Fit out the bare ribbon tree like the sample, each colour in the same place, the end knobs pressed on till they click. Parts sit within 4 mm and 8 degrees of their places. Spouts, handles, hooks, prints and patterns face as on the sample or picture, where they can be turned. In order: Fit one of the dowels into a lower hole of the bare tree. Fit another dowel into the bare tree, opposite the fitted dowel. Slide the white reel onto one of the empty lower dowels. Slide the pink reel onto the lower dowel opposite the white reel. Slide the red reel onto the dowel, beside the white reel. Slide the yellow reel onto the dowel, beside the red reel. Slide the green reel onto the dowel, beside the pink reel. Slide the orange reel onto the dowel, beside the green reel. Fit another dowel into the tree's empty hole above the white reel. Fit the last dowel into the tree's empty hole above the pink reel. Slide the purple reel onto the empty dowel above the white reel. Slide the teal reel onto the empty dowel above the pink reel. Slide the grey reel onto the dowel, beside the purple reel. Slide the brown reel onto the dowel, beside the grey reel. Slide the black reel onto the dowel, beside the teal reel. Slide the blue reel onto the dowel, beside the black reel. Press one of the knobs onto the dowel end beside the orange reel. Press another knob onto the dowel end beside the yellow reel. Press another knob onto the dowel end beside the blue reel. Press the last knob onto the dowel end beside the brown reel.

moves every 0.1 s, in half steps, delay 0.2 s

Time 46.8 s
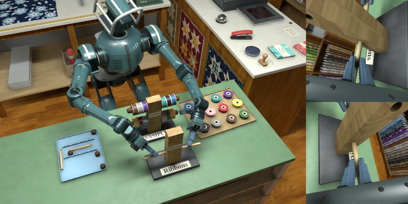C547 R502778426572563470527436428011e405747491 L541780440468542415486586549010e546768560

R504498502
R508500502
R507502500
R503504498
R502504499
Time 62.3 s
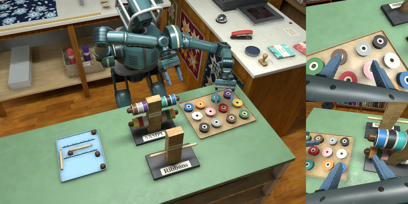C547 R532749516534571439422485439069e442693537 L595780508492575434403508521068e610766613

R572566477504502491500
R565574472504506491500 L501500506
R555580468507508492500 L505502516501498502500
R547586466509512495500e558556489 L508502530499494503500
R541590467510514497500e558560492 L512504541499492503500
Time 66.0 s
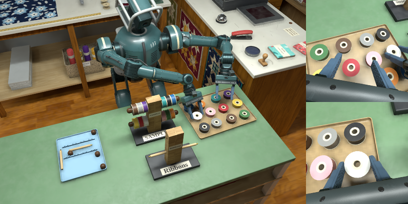C547 R561798502529577443411500454057e474733528 L598781518494575434401506516068e612761625

R498452497501502497500 L497500499
R494436494500504493500 L494502497501498502500
R494420494503508489500 L480510493501496502500
R493408492506510487500 L462520487502492503500
R495408496510508490500 L445530481503490505500
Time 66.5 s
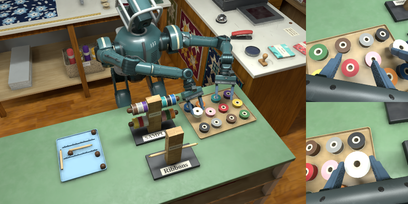C547 R561786501531576443410503456057e472728528 L597781517494575435401505515068e612761625

R495414499515504494500 L433534476503488505500
R498428501515500498500 L439532478503488505500
R499450503510498501500 L456524484502492503500
R502474503505498501500 L477514492501496502500
L491506496
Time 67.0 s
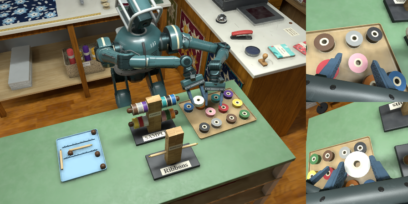C547 R559763501533580450409514461057e466719528 L582789512497577436400501505068e610769614

R500498500
L500500500
hold
L500502500
L502510499
L503520498499500503500
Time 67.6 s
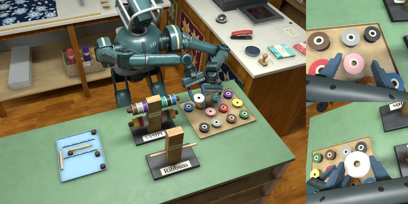C547 R560762501533581451409514460057e466719528 L580790512497577436400500504068e610770613

L503530498
L503536498
L502536499
L502528499
L502518499
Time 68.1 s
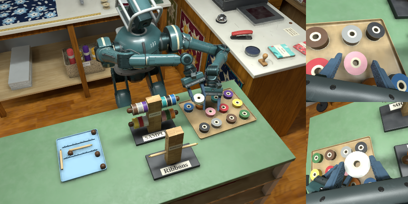C547 R560762501533581451409514460057e466719528 L581797511496576436400499505068e609771615

L500510500
hold
hold
L500500500500500500480
hold
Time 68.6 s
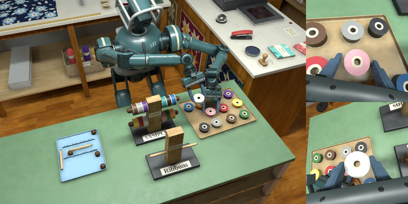C547 R560762501533581451409514460057e466719528 L581800511496576436400499505068e609772616

hold
hold
L500498500
L500494500
L500486500
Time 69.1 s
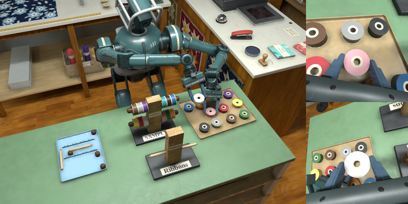C547 R560762501533581451409514460057e466719528 L581800511496576436400499505056e609772616

R502498499502500499500 L501470502500498500500
R503494498506500499500 L500454504500496504500
R505480493512498497500 L502444511500492512500
R506466487519498493500 L502442515498490520500
R505454476529496490500 L499446514497486527500
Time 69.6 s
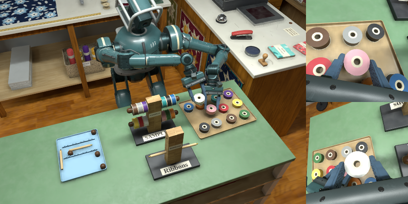C547 R560761501534582454409516461057e467719528 L581793512496576436400497502056e610771615

R501448469534494487500 L497452511499482533500
R489446458534494483500 L495456503500482535500
R476450451532494479500 L492460498500482535500
R461456441528492477500 L489466488500484535500
R451462436525492476500 L486470480501484537500
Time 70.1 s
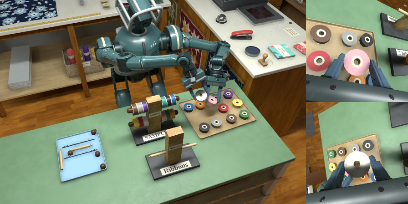C547 R558747492547586482415539464057e465722525 L580779514484572433407467486056e611767617

R439470431523496473500 L482474473501486537500
R432478431521498472500 L480476470501486537500
R427486429516498472500 L478480462501486537500
R425494430513500471500 L478482457501486537500
R420502431513504471500 L476486451502486536500
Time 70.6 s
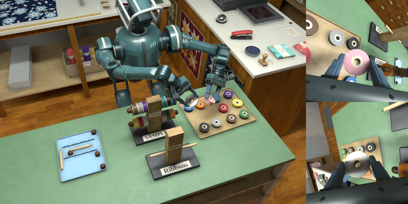C547 R542740474568573501430565471057e450728516 L576772507470565430426438474056e609770610

R415508434512506470500 L474488448502488536500
R416516435511508471500 L472492444502488536500
R415522438509510472500 L472494440503488537500
R417528442509512472500 L473496437503488537500
R417534444509514472500 L472498435503488537500
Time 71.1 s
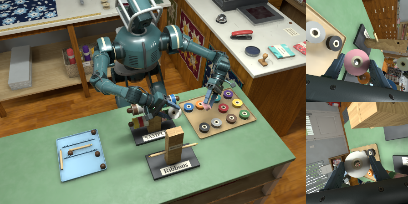C547 R520743456585552503449584483057e430741509 L569769492458555427454418465056e604776597

R419542448509518472500 L471500434503488537500
R422546453509520472500 L471502431506490538500
R426552460510522473500 L472504428506490538500
R430558462511524475500 L472506428505488536500
R434564469510526478500 L473508430507490535500
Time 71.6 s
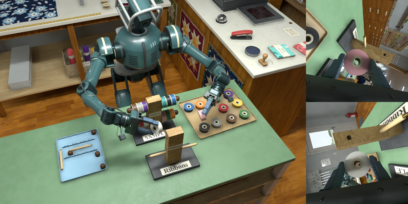C547 R498754443595529491471596497057e410759510 L561769474449542425489410458056e595780582

R438568473513528479500 L476508435507490533500
R445570481514528480500 L481506451505492525500
R454566488513526483500 L489504469505496516500
R468550493510520490500 L496502486502498508500
R481532495506512494500
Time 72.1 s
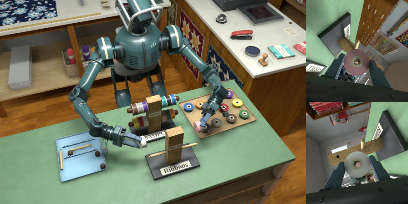C547 R483772436594513469491599513057e396775518 L555771459445532423515413453056e586782571

R492516498 L500500500
R497506499502502499500
L500500500
hold
hold
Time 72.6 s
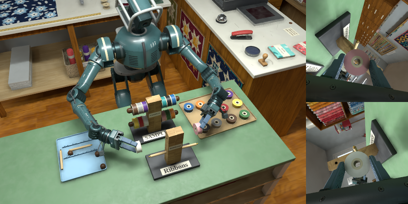C547 R480776436593512464494598517057e393778521 L555771459445532423516413453056e586782571

R505500493 L503504494
R510502481 L506510483
R517504462498498501500 L509520467
R521502448 L512528456501500497500
R524502446499500503500 L513530451
R522504455 L510528453
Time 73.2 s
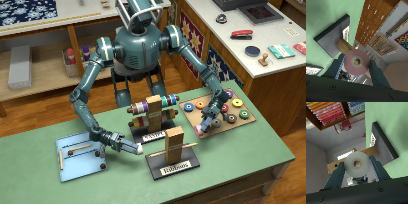C547 R482777430593512465494598516057e403777516 L557774454445532423516413453056e582780566

R521504472 L503522461
R520502486 L496514472
R520500498 L485506483
R521500504 L480504489
R520500507 L479500491
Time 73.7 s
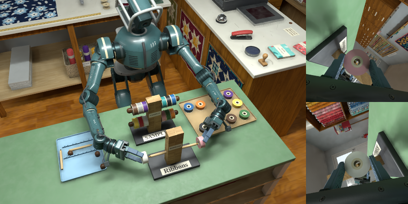C547 R488777422593512465493598516057e414773512 L557780444445533423515413452056e575776559

R520500507 L481498495
R515500505 L481498495
R508500502 L491500496
hold
R503500501
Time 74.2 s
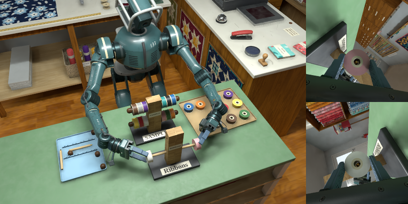C547 R493778423593513464493598516057e415774512 L552780442445533423515413452056e573776558

hold
hold
R506500503 L492500498
R517500506 L481500495
R535500512 L463502489
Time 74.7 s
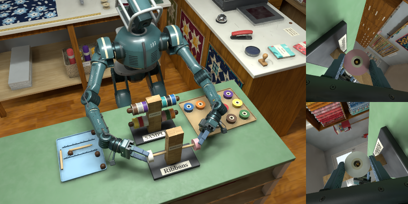C547 R494778423593513464493598516057e415774512 L552780442445533423515413452056e573776557

R547500517 L453502486
R555500519 L445500486
R554500517 L445500486
R546500515 L453502486
R533498513 L466502490
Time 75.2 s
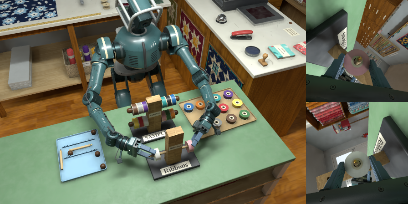C547 R504778427593513464493598516056e419775512 L541781439445533423515413452056e568776555

R521498509 L480502493
R512498505 L486500496
L486500496500502500500
hold
hold
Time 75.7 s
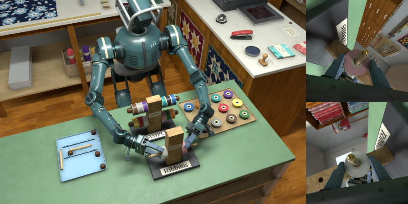C547 R510778429592513464493598516056e420775512 L536781437446533423515413452056e566775554

L491502496
R504496502 L495502499
L497502499
R501498502500498500512 L500502500500502500512
hold
R497500499
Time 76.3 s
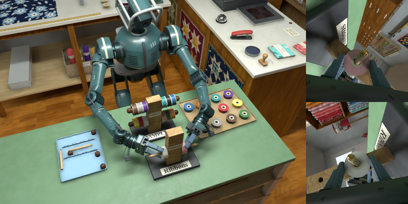C547 R510778429592513464493598516056e420775512 L536781437445533423514413452056e566775554

hold
L503498501
R492500502 L506498506
R482498506 L510496513
R464496514 L517490525
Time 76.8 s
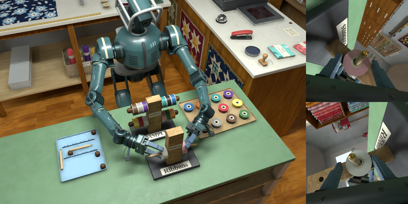C547 R510778429593513465493598516068e420775512 L536781438445533423514413452068e566775554

R445492521 L528478537
R423490526496504498500 L543468547498502497500
R411488531494508497500 L552462550499504494500
R403488536491510496500 L556460544498506492500
R401486541488510495500 L551466533496506489500
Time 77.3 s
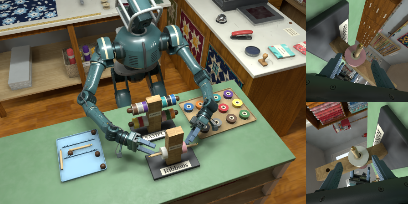C547 R496776434592512462494599515068e401777517 L544775446445534424512413453068e578778561

R404488549485510497500 L539480519497506490500
R409490558485510497500 L524490509498504492500
R416492567483506498500 L511498503500502496500
R426494575481502499500 L505500501
R440496588480498502500
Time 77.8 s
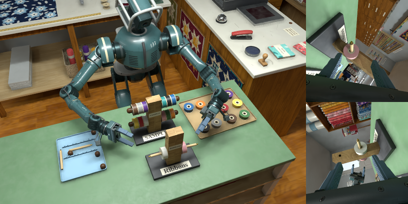C547 R471773447588504452497600503068e375779534 L554769453445536425503411454068e583775564

R455500598481494504500
R475504605482490508500
R493508608481484511500
R509510608483480515500
R521512604485478518500
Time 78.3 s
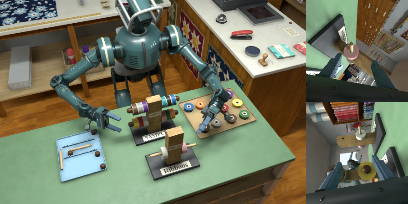C547 R459773473590501457492599486068e359777555 L555769453444537425503411454068e583775564

R534514598486476520500
R542514591487474521500
R548514586489474525500
R549516580490474527500
R549516573490472527500
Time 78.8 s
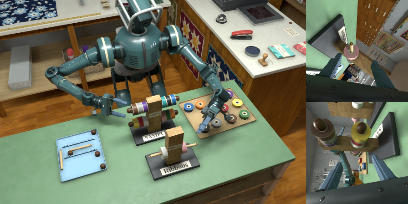C547 R467776499596513476480593470068e355766558 L555769453445537425503411454068e583775564

R550516566492472526500
R551514560492474526500e531542454
R548514555491476528500e542548448
R547514549489476529500
R546514543489476529500
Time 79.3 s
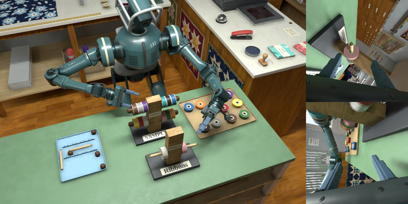C547 R479780516594533495468585457068e359768550 L555769453445537425503411454068e583775564

R545514538489476529500
R543514535489478529500
R540512532491478528500
R534510527492480526500
R524508518493486520500
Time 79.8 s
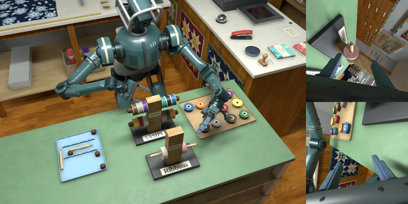C547 R492784528580559511457568440068e381779529 L555769453445537425503411454068e583775564

R516506512494490513500
R508502507
R504500502501498502500
hold
hold
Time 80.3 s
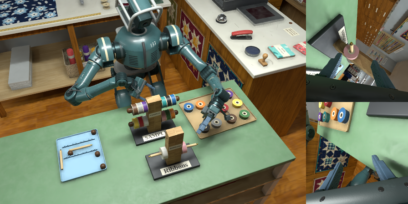C547 R497786532570570515455559433068e390778522 L555769453445537425503411454068e583775564

B500500501
B500504506
B500512516
B500521527
B500527536
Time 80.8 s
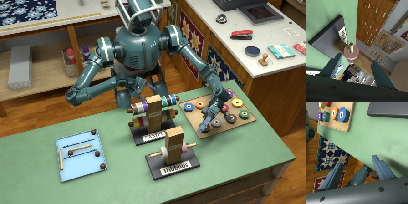C547 R498786532570570516456560433068e391778522 L556769453445537425503411454068e584775565

R500500500 B500529540
B500529540
B500526535
B500520527
B500512516
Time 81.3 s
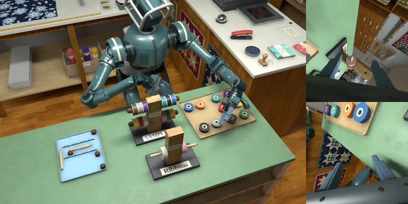C547 R521786540567570525465560428068e416778516 L589769469455537419509411455068e602775584

hold
hold
hold
hold
hold
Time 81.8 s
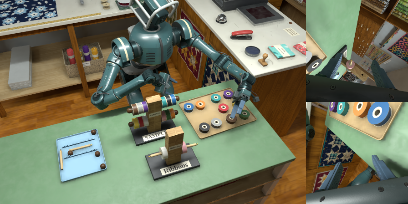C547 R530786544566570528469560426068e427778515 L602769477459537416512411455068e609775592

hold
R512500497496500500500 L505496504499500498500
R529498495491500501500 L510490510500500496500
R556496488487500501500 L527482523500498488500
R576496484480502502500 L541474534500498479500
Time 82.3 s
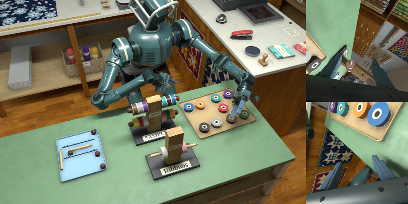C547 R532786544566571527468558425068e428778515 L602769478460537416511411456068e609774592

R595496477475502501500 L553480543502498471500
R605498469472502500500 L558492547501500467500
R610502462471502503500 L557512546503500466500
R610504459471502503500 L551532540505502465500
R609506457471502503500 L545550534508504463500
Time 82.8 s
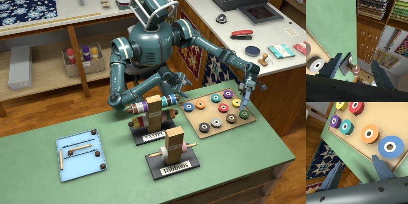C547 R555785538565575512467542415068e452775510 L615765488470546416490411455068e616771600

R607510457471502503500 L544558528509506464500
R607514457470502504500 L542556524510506469500
R604516456470502504500 L539550519512506472500
R597518460471502503500 L530536515510504478500
R582518466476502502500 L519520510506504487500
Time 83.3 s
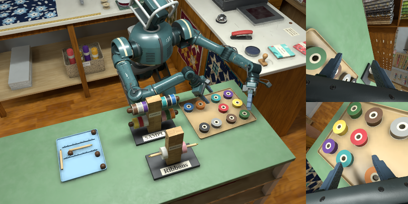C547 R586788525561578489465514408068e483766515 L628779497484561422460424449068e620771608

R558514476482502501500 L509508504503502494500
R537508483488502500500 L503502501
R518506492
R505502497497500499500
hold
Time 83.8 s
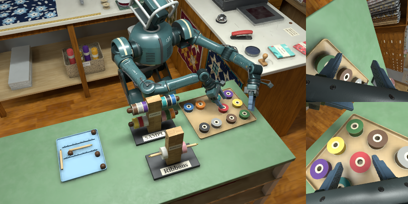C547 R600791520560577477463501407068e495763522 L630782498487564424454429447068e620770609

hold
R501506497
R502512496
R503520494
R505524493
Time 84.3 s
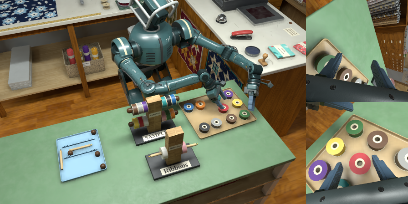C547 R601793519560576476463500407068e495764522 L630782498487564424454429447068e620770609

R503526494
R501526497
R500520500
R500512500
hold
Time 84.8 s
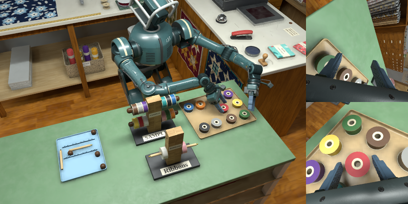C547 R601799518560576476463500407068e495767522 L630782498487564424454429447068e620770609

R500502500
R500500500501500502480
hold
hold
hold
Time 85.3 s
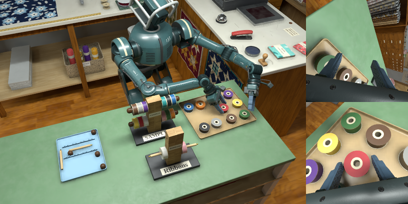C547 R601800518559577477463500407062e495767523 L630782498487564424454429447068e620770609

hold
R500494500
R499488498
R498472497500500500504 L501500502
R496458493501502502500 L505500504502500499500
R484448481501508509500 L514498513506500494500
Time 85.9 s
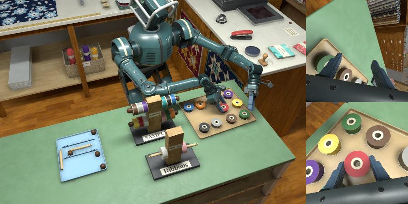C547 R601798518559577477463500407056e495765522 L630782498487564424454429447068e620770609

R471444466502514515500 L527496523511500487500
R458442452502520520500 L543494538517502481500
R446446443504524523500 L556492548521502476500
R439446438507524524500 L563492556522502474500
R433446437511524523500 L566494561521502472500
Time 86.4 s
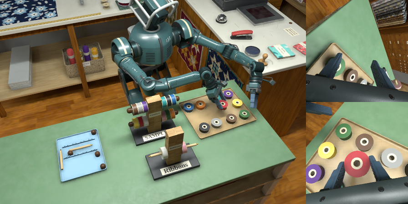C547 R594784510547584472453497412056e495754521 L637781504494572431447439441068e622765611

R430448439514522520500 L565494564519502473500
R428448440515522517500 L567494567519502473500
R424450440517520513500 L566496566515504475500
R422450441519520510500 L561500562514504476500
R420454442520518507500 L545500546509504483500
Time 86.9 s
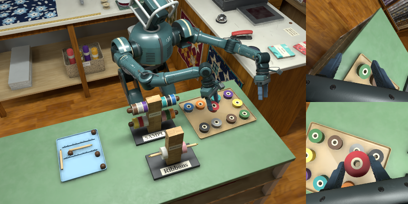C547 R577771495527593474438496422056e493744519 L653779519510582444434463434068e625761617

R417458444521518504500 L528498528506502490500
R415462445522516499500 L513500514
R415464445522516494500 L505500504501500497500
R414468448524516490500
R415472450522516487500
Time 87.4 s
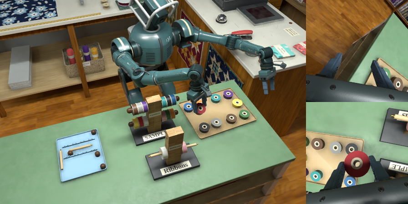C547 R556759480519597489426507433056e484736516 L664779530520584450428477434068e627759623

R418478450522516482500
R420482454521516481500
R423490455522518478500
R426494457518518476500
R430498460517518474500
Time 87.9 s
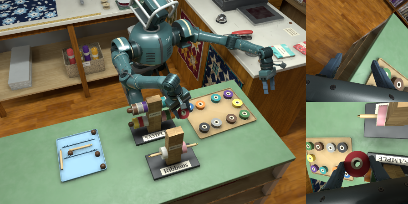C547 R533752467532594506420531449056e469735510 L664779530520584450428478434068e627759624

R435500464517518474500
R438504464516520472500
R441510467515522470500
R444514468513522471500
R448514470512522472500
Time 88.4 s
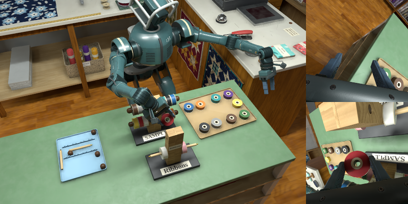C547 R515751456556582513423557470056e453741507 L664779530520584450428478434068e627759624

R452516473512522472500e449550504 Le500500500
R454520473512522472500
R457524474512524472500
R457524474512526472500
R460526475510526473500
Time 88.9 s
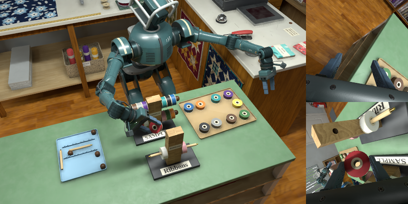C547 R500756448579561506439579495056e434757508 L664779530520584450428478434068e627759624

R463528475511526475500
R465530476511526475500
R466532478511526475500
R467536480509528476500
R467536480509528476500
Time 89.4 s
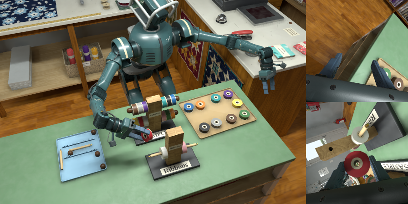C547 R490763441591541490461591516056e422770514 L664779530520584450428478434068e627759624

R470536480510528478500
R474534483510524481500
R480526486508520486500
R488518491504512491500
R495508496502506496500
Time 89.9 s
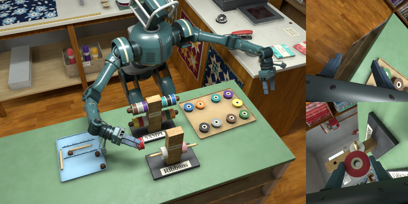C547 R482772436592524471485594531056e413780522 L664779530520584450428478434068e627759624

hold
hold
hold
R505502493
R511504482
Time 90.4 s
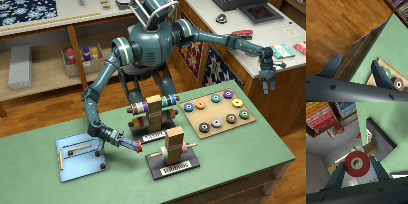C547 R481774435592522467489594533056e412781523 L664779530520584450428478434068e627759624

R519508466498500501500
R524512454
R527512452499502503500
R526510457
R523506473
